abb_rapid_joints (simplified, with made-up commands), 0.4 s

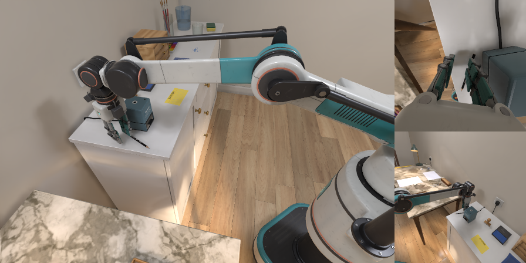R joints -44 73 98 0 90 -158, 667 614 44, 0 0 -100, 37 -93 0, 35. Torso joints 30. Camera 66 647 597, 59 -36 -72, -53 -85 -1
MoveAbsJ [-44.0,73.4,98.3,-0.2,89.7,-157.6], v10, fine, tool0;
g_MoveTo 34.9;
Set_torso [29.6];

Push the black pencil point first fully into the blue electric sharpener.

MoveAbsJ [-43.9,71.5,100.5,-0.2,89.7,-157.7], v30, fine, tool0;
g_MoveTo 25.9;
